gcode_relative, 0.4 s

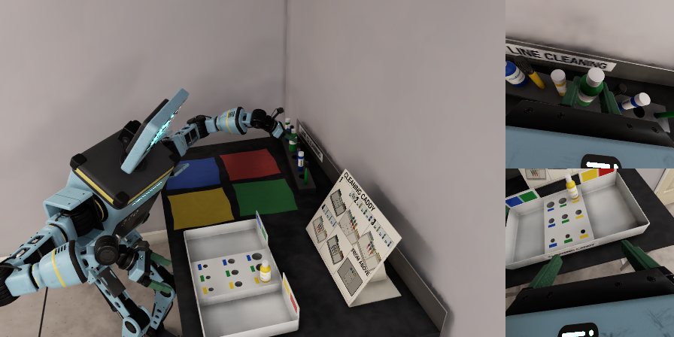R 468 -272 153, 61 48 -64, 62 -78 0, 110. L 432 769 141, 64 52 -57, 63 -78 0, 35. Base. Camera 1243 -1085 1216, -42 74 -53, 88 48 -2

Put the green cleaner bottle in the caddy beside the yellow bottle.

T2 G91 G1 X-16.6 Y-56.7 Z26.8 A0.1 B0.0 C-2.9 S0.2
